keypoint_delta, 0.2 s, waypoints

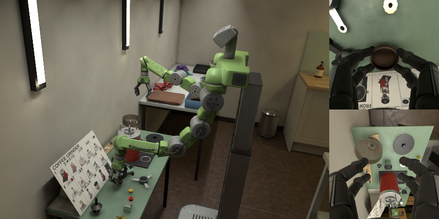R -119 754 2000, -3 99 -14, 97 0 -25, 59, tips 18 -38 147, 18 37 147, -18 38 147, -18 -38 147. L -207 1033 1322, -8 100 3, -41 0 -91, 43, tips 19 30 146, 18 -29 146, -18 -28 146, -18 29 146. Base. Camera 1811, 3 40 92, 100 -7 0

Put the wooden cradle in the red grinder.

R500500500496500502505500500t500500499i500500500m500500500r500500500 L536490550508501513494500487t500490498i500515496m500514496r500485496 B500500500
